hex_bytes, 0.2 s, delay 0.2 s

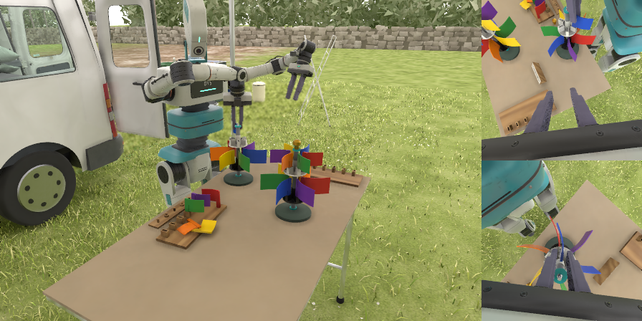R -20 479 1606, -1 98 18, 100 0 4, 20. L 256 368 1746, -31 91 -28, -68 -1 73, 38. Base. Camera 1527, 0 38 93, 100 1 0

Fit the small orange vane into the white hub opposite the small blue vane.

7B17BD68F7EA83C9258CB800800800800800800B4D800800800
